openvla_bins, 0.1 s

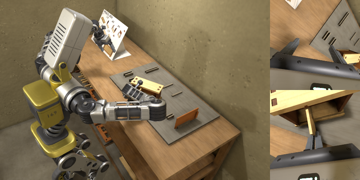R 12 59 1386, 23 27 93, 89 34 -32, 5. L -190 -282 1548, 34 61 71, 83 16 -54, 99. Base. Camera 1014, 5 -76 -65

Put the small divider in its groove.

129 126 130 128 128 128 0 128 128 128 128 128 128 230 128 128 128
